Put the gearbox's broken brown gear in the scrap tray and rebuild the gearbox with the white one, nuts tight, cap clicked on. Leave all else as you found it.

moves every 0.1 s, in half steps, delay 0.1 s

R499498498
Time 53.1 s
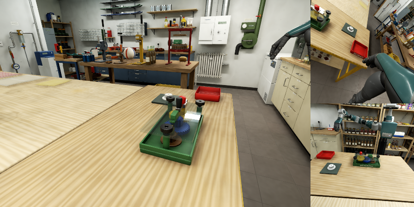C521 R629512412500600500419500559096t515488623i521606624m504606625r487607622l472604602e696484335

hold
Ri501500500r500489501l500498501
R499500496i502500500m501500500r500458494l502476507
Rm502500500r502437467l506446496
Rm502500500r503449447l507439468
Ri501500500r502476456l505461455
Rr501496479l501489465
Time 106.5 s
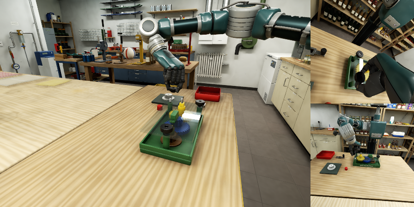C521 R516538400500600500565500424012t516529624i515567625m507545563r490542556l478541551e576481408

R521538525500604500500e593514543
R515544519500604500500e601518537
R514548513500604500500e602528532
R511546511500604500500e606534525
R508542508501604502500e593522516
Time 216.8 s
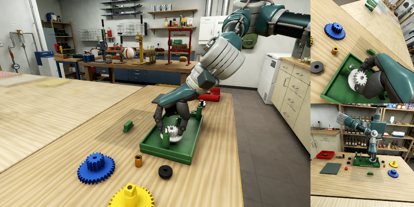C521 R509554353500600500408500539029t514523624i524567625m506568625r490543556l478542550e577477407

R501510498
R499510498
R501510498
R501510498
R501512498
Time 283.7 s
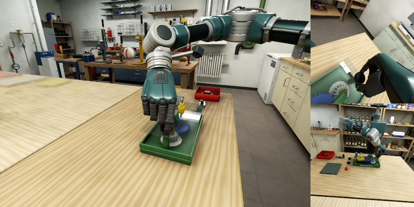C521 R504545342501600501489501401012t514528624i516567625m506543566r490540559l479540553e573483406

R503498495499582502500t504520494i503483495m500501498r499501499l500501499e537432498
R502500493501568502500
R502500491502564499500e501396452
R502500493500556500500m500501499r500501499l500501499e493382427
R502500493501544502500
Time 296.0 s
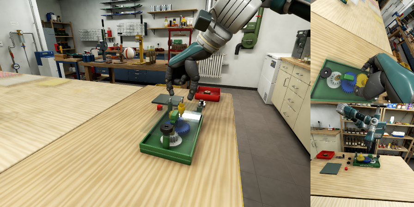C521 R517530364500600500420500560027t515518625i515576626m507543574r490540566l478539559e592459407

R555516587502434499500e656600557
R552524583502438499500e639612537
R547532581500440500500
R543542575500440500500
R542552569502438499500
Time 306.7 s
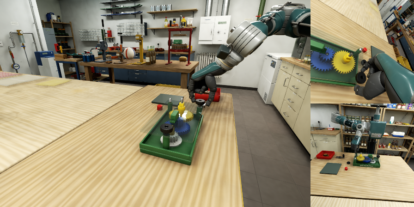C521 R538545384502600500420501560023t515520624i515574625m506543574r490540566l478539559e621480420

R499498498501414502500
R499498498499418502500
R499498498498420501500
R500498500500422500500
R500500500500420500500
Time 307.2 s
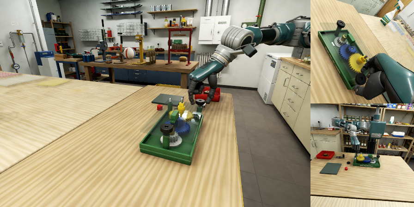C521 R537545384501600500401501483023t515520624i515574625m506543574r490540566l478539559e636490420

R501500498501418502500e476510504
R501500496501416502500e465514508
R501500498500406500500
R501498498500396500500
R501498496500392500500
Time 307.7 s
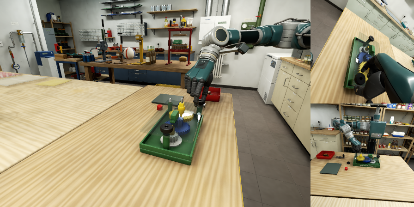C521 R537545385500600501443501418023t515520624i515574625m506543574r490540566l478539559e628492421

R501498496500390500500
R501500496500388500500e400492490
R501500498500388500500
R501500498502390499500e407482478
R501500498504390499500
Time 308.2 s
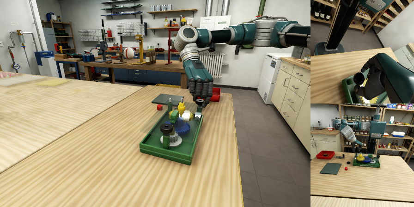C521 R537545384499600499541500409023t515520624i515574625m506543574r490540566l478539559e602490420

R502498499504390501500e429482474
R502500499502390499500t500501500i500499500e438470471
R502498499502390499500t500505500i500495500e450448468
R501498498502392501500e466454474
R501498498502422499500t500504500i500495500
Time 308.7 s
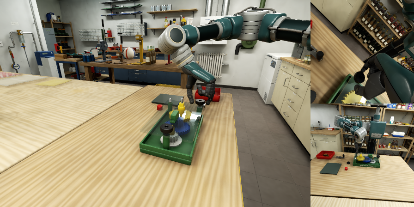C521 R537545384500600499599500488021t515522624i515573625m506543574r490540566l478539559e584482412

R502498499502466499500t500504500i500499500
R500500500
Rt500504500
R501500496500504500500t500504500
R501498496500536500500t500501500i500497500
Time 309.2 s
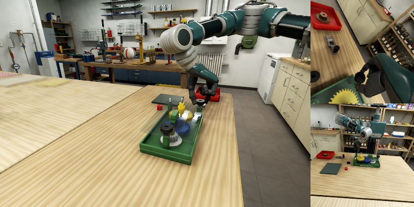C521 R537545385500600500597500523014t515527624i515570626m506543574r490540566l478539559e582479411

R501500498500582500500t501508498i501489498m500500499r500500498l501501499e517506510
R501500498500610500500t502515495i503481495m500500497r500500497l501501498
R502498499500618500500t504519494i503480494l501501497e548514524
R502498499500620500500m500500497r500500497
R504498499500620500500t505520494i502481494m500500497r500500497l501500498e578512528
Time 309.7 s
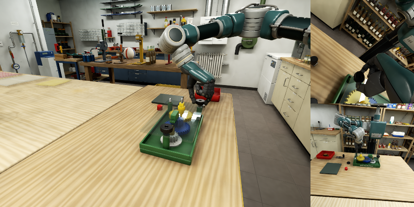C521 R537545384500600500588500452011t513529624i516567625m506543571r490540564l479540557e588481414

R504498499500618500500m500500497r500500497l500500498
R505498496501618502500m500500497r500500497l500500498e604512524
R505498496501620502500
R505498495498618501500t506520494i502483495m500500497r500501497l500501498e611520511
R505498495498612501500
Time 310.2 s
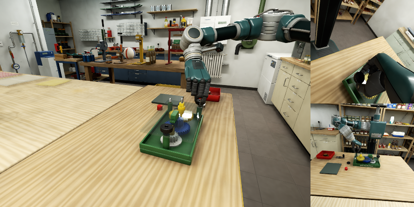C521 R537545385500600501496501400011t512529624i516566625m506543567r490540560l479540554e613484421

R504498493501602502500
R504498491501594502500t507520494m500501498r500501498l500501498e573514495
R504498491499586502500
R503498489498580501500
R503498489500580500500t508520494m500501499r499502499e522526498
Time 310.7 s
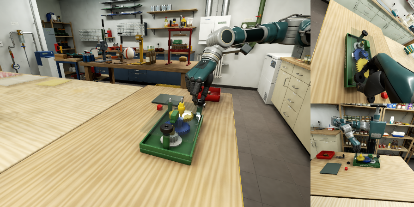C521 R537545385500600501417501444012t512528624i515566625m506544564r490542556l478541551e634489420

R501498489500580500500
R501498489501582502500
R501498487501584502500e474500505
R501500487500590500500
R499500488500596500500
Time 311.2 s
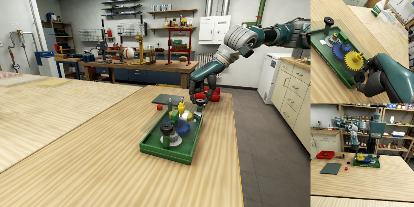C521 R538545385501600500402501517012t512529624i515566625m506545563r490543556l478542551e634491421

R497500488502604499500t509521493
R497500490502608499500e375460491
R497500490502612499500e372464481
R495500491502616499500e379468473
R494500493502618499500e391448459
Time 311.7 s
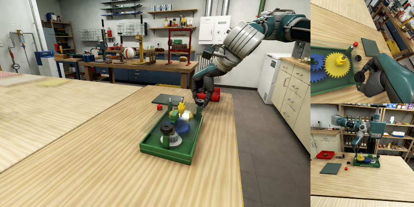C521 R538545385501600499460501591012t513530624i515567625m506545563r490543556l478542551e605483419

R495500495502616499500t508516495i503483495e412434451
R495498495502584499500t503507499i501493499
R495498497500542500500t499499500i501500500e477486485
R498498499500516500500t499498500i501500500
Rt500497500i500501500
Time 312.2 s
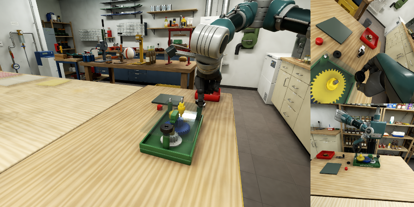C521 R538545384500600500540500592012t512530624i514570626m506545563r490543556l478542551e586472410

Rt501498500
Rt501495500i500503499m500500501
Rt502493500i501504499m500499505r500499502l500499501
Rm500498507r500498506l501498505
R501500498501496502500t502496500i500501500m500498508r500498504l500499504
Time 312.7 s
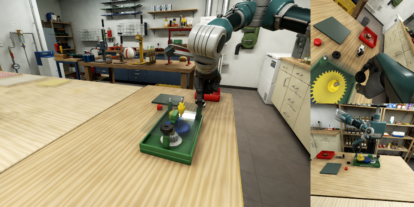C521 R537545384501600500542500591020t513524624i515573625m506545564r490543556l478541551e585472410

R501500498501462502500i500499500m500500506r500498506l501499506
R502498499500420500500r500499505
R504498499500396500500i500499500m500501502r500499505l501499504e574504528
R503500497500392500500t501500501r500500502l500500502
R501498496500390500500m500500501r500500501
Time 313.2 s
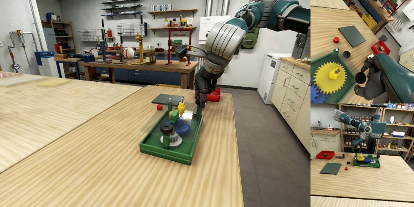C521 R537545384500600499493501600024t514520624i515574625m506544573r490540565l479539558e595472414

R499498496500390500500e626542530
R499498498501394502500
R501498496501398502500
R501498498501404502500
R499498498498412501500e574542496
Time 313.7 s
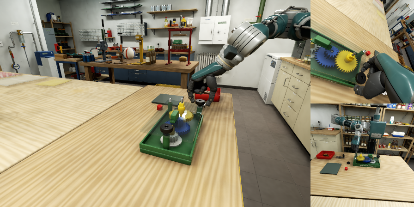C521 R538545384501600500412501548023t515520625i515574625m506544574r490540566l478539559e625484421

R499500498498418501500
R498500499499420502500
R500498500499422502500
R500498500500422500500e497512503
R501500498500418500500
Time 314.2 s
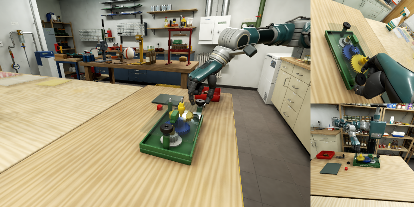C521 R537545384500600500404500472023t515520625i515574625m506544574r490540566l478539559e637491420

R501500496500416500500e460508507
R499498496501410502500
R501500498500398500500
R501498498500390500500
R501498496500390500500
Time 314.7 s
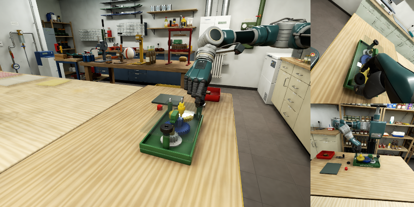C521 R537545385500600501456501410023t515520625i515574625m506544574r490540566l478539559e624491422

R501498496500390500500
R501500498500390500500e403490485
R501500498502390499500e409480479
R501498498502388501500
R501498498502388501500e427486474
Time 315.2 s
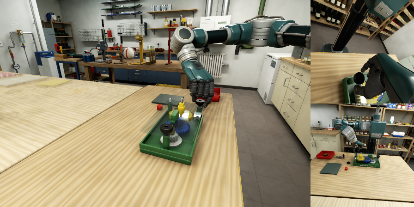C521 R537545384499600499554500416023t515520625i515574625m506544574r490540566l478539559e598489419

R502500499504390499500e436470472
R502500499504390499500t500506500i500496501e448448469
R502498499502390499500e462454473
R501498498502414499500t500506500i500495500
R501498498502458499500t500505500i500493500
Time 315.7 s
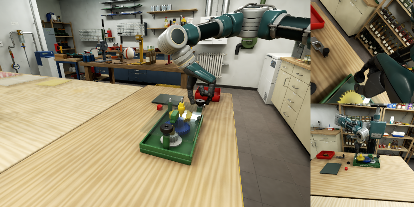C521 R537545384500600499600500504018t515524625i515571626m506544574r490540566l478539559e583480412

Rt500505500i500493500
Rt500501499i500498499
R499500498t500508497i501491497m500500499
R499500498501528502500t501515495i502484495m500500497r500500497l501500497
R501500498501574502500t502520494i503479493e517506510
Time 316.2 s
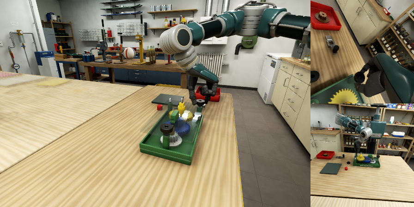C521 R537545384500600500597500523013t515528624i515568626m506544574r490540566l478539559e582480411

R501500498500606500500m500500497r500500497
R501498498500616500500m500500497r500500497l501501498e543512521
R501498498500618500500i503481494m500500497l501501498
R501498496500618500500m500500497r500500497l500500498e574512528
R503498495498618501500t503520494m500500497r500501497l500500498
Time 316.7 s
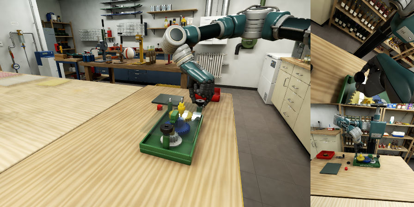C521 R537545385500600501577500437012t514528624i515566625m507544569r490540561l479540555e592482416

R503498495501618502500e598510523
R503498495500616500500t503520494m500500497r500501497l500501498
R503498495500616500500
R503498495501612502500e601518504
R502498493501604502500t505520494i503483495m500501498r500501499l500501499
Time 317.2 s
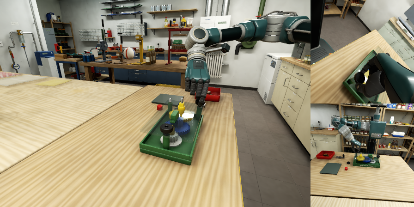C521 R537545385501600501478501403012t514528624i515565625m507544565r490541557l478541552e618486421

R502498493501596502500
R502498493500586500500
R502498493500580500500t506521494r499501499l500500499
R502500491500578500500
R502500491502578501500
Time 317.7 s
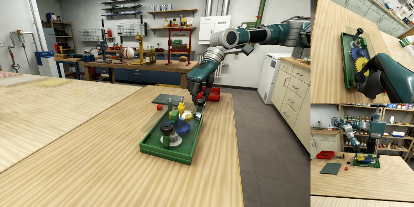C521 R537545385501600500411501455013t513527624i516565625m507545563r490542556l478542551e635490420

R502500491502580499500e494510502
R500500492502582499500t508521493r500501500
R500500492502588499500
R500500492502592499500
R500500492504598499500t509520494
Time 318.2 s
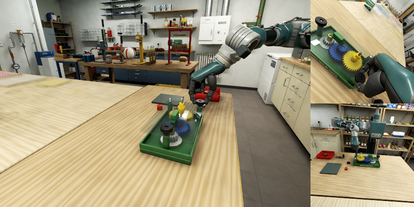C521 R538545385501600499405501531012t512529624i515566625m507545563r490543556l478542551e631490421

R498500492504606499500e376454492
R498500494501612498500e371454481
R498500494501616498500
R498500494503618497500e385468465
R498500494503618497500e401452455
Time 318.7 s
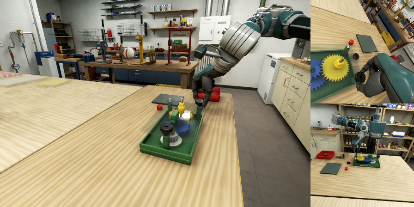C521 R538545385500600498475502597012t514529624i515567625m507545563r490543556l478542551e601480418

R496500495503594497500t504509498i501490498e434456462
R497498497502552499500t499500500i500499500
R499498498502520499500t498498500i501500500e489488491
Rt499498500i501500500
Rt500498500i500501500
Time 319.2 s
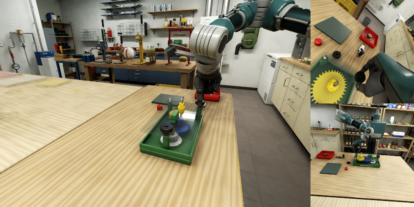C521 R537545384500600499542501591014t514529624i515570626m507545563r490543556l478542551e586472410

R499500498500500500500t500497500i500502500
Rt501493500i500505499m500499504r500498503l501499503
Rm500499506r500499503
Ri500501500m500500506r500498507l501498506
R501498498500474500500m500500506r500500504l500499503
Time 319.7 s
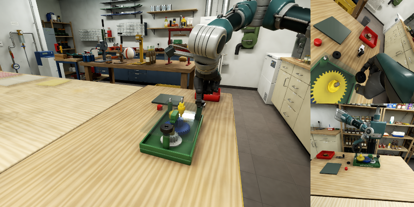C521 R537546384500600499542501591022t514522624i515574625m507544566r490542558l478541553e586471410

R501498498500432500500m499500505r500500502
R503498497500402500500m499499504r500500502l500500502e565500526
R503498497500392500500
R501498498501390502500
R501500496501390502500m500500501r500500502l501500502
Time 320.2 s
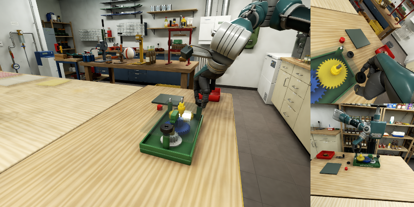C521 R537545384501600499480501598023t514521624i515574626m506543573r490541563l478539557e598472415

R501500496500392500500
R499498498501396502500
R499498498501402502500r500499501
R500498500501410502500
R499498498499416502500
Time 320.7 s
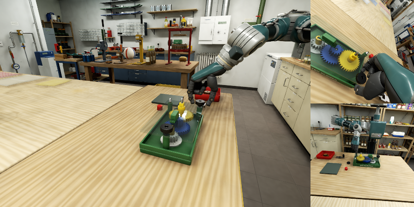C521 R538545384501600500407501537022t514521624i515574626m506543574r490541565l479539559e629486421

R499498498498420501500
R500498500500422500500
R500500500501422502500
R499500498499420502500
R499498498500416500500e467508507
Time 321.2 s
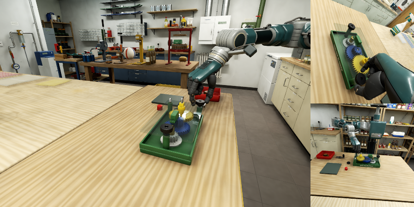C521 R537545384500600501407501462022t514521624i515574626m506543574r490540566l479539559e636491420

R501498498500412500500
R501500496500402500500
R501498496500394500500
R501500496500390500500
R501500498500388500500
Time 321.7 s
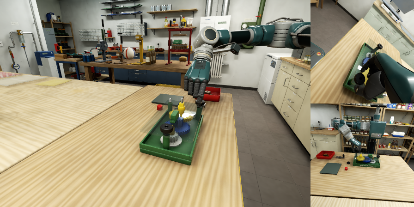C521 R537545384500600500469500405022t514521624i515574626m506543574r490540566l479539559e620491422

R501498498500388500500e403490487
R501498498500390500500e405482480
R501498498502390501500e415476476
R501500498502390501500
R501500498504390499500e433490475
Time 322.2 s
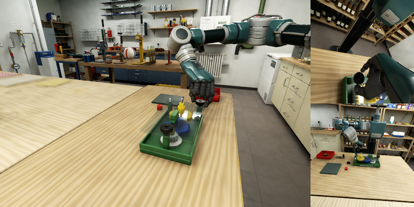C521 R537545384499600499566500425022t514521624i515574626m506543574r490540566l479539559e595488418

R502500499504390499500t501503501i500495500e445466472
R502500499502390501500i500494500e457448470
R502498499502404501500t501504501i500494500e473460478
R501498498502444499500t500505500i500499500
Rt500506500
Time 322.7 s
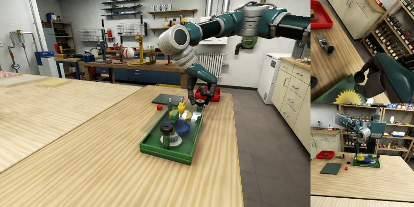C521 R537545384499600499599501515018t515524625i515570626m506543574r490540566l479539559e583479411

Rt500506499
Rt500505500
R501498498500516500500t500506498i500492498
R501500498500558500500t501514496i502483496m500500497r500500497l500500498
R501500498500598500500t502522492i503475492e525510514
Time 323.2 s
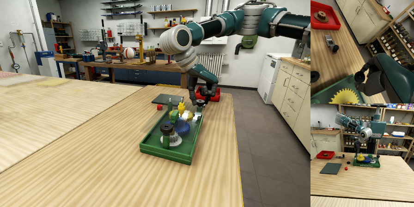C521 R537545384500600500598500518012t515529625i515570626m506543574r490540566l479539559e582479411

R501498498500614500500t503523492i503475492m500500497r500500497l501500497
R501498498500618500500t503524492m500500497r500500497e557512526
R503498495500618500500t503524491m500500497l501501498
R503498495500616500500m500500497r500500497l500500498e582512527
R503498495500616500500m500500497l500500498
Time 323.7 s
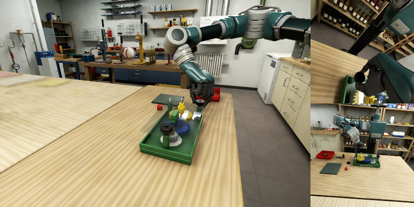C521 R537545385500600500567500426011t515529624i515567625m506543569r490540562l479540556e594482417

R503498495501616502500i504478492m500500497r500501497l500500498e603512520
R503498495501616502500
R503498495500614500500m500500497r500501497l500501498
R502498493500606500500e596516501
R502498493501600502500
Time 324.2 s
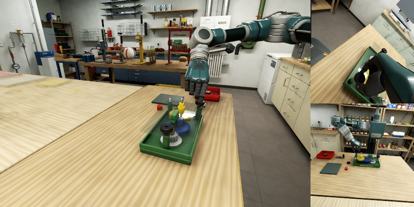C521 R537546385501600500465501406011t513528624i516566625m506543565r490541558l478540553e621486421

R502498493501590502500t506525492i503479493m500501499r500501499l500501499
R502498493501582502500
R500498492502578501500
R500498492502578499500e516518500
R500498492502578499500t508526491m500501500r499501499e501514502
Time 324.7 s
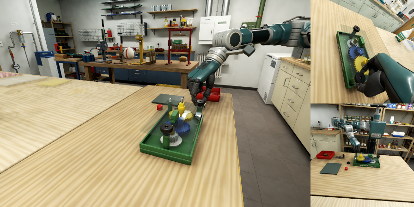C521 R537546385501600500407500464012t512528624i516566625m506544563r490542556l478542551e636490420

R502498493502580501500e486506502
R500498492502586501500e465502508
R500498492502594499500e432508510
R498498492502576499500
R498498492502536501500t509526491
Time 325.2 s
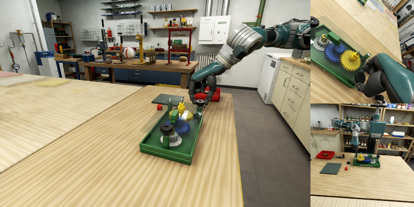C521 R538546385501600499409501542012t512529624i516566625m506545563r489543556l478542551e628492421

Rt511525491
hold
R498498494502500499500
hold
hold
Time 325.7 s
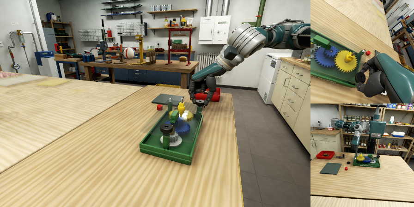C521 R538546385500600499417501556012t512529624i516566625m506545563r489543556l478542551e624492422

R498498492502518499500
R498498492502540499500t511525491
R498498492502548499500
R498498492502548499500
R498498494502548499500t512525491
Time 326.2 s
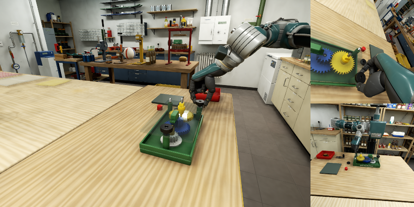C521 R538546385500600499433501574012t512529624i516567626m506545563r489543556l478542551e616491422

R498498494502548499500
R498498494501550498500e446488492
R498498494501546498500t515525491
R498498494502530499500
hold
